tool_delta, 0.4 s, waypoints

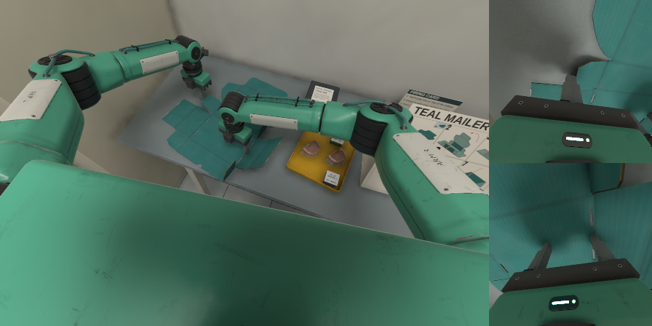R -32 672 418, 1 100 1, 81 0 -59, 80. L -180 650 645, 6 100 -3, 83 -6 -56, 0. Base. Camera 687, 0 89 45, 100 0 0

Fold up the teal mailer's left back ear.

R500500506500500500501 L500490512495500500500 B500500500
